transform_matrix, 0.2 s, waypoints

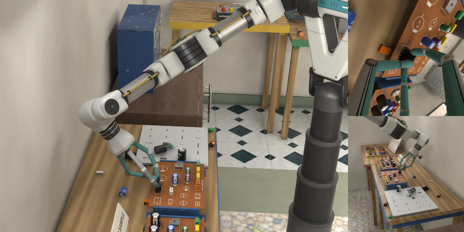R 552 -252 65, -42 46 -78, -51 59 62, 24, tips 0 11 191, 22 5 202, -21 7 203. Base. Camera 1498 844 1033, -61 -65 -45, -74 67 2
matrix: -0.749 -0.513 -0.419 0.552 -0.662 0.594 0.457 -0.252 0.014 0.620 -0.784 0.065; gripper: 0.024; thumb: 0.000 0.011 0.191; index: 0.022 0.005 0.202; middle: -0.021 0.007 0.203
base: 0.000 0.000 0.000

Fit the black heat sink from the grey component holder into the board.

matrix: -0.749 -0.512 -0.421 0.550 -0.662 0.596 0.454 -0.253 0.019 0.619 -0.785 0.056; gripper: 0.011; thumb: 0.000 0.000 0.198; index: 0.003 0.005 0.198; middle: -0.003 0.005 0.198
